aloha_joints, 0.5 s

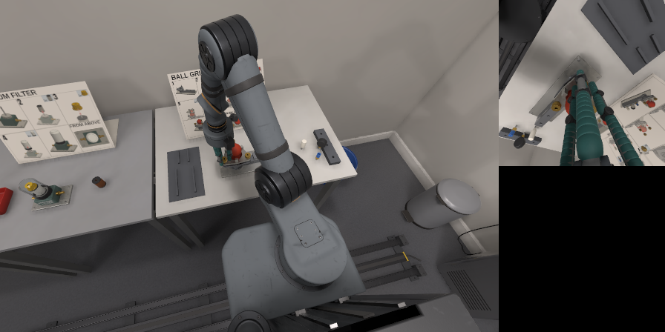R joints -10 -13 36 125 -6 22 -158, 498 144 112, 0 0 -100, 9 100 0, 30. Torso joints 825. Camera 6 154 843, 51 -12 -85, -23 -97 0
[-0.166, -0.229, 0.621, 2.182, -0.101, 0.389, -2.754, 0.23, 0.825]

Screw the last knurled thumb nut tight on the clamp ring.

[-0.154, -0.247, 0.623, 2.181, -0.103, 0.389, -2.831, 0.11, 0.825]
